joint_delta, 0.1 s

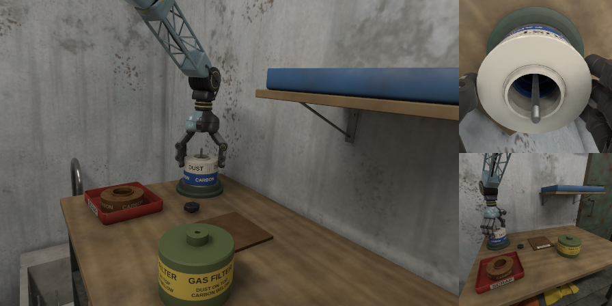R joints -5 61 17 67 -18 55 -113, 880 204 108, -1 0 -100, -74 67 0, 117, tips 0 -73 176, 30 61 178, 0 68 177, -30 61 178. Torso joints 591. Camera 360 -614 379, 60 76 -24, 79 -61 6

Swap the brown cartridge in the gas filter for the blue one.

R502491502503501506499506t500495500i500505500m500504500r500506500
